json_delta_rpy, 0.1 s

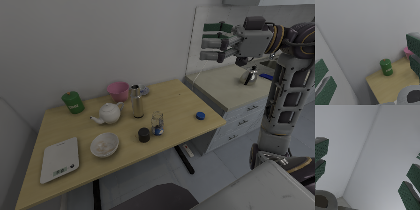R 404 -310 1433, 65 75 -7, -76 65 -11, 112. L 438 504 1423, 94 -34 -7, -34 -94 -3, 112. Camera 101 -35 1529, 69 -31 -65, -41 -91 0

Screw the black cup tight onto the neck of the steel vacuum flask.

{"right": {"position": {"x": -0.1, "y": 0.0, "z": 0.1}}, "left": {"position": {"x": 0.0, "y": -0.1, "z": -0.5}}}
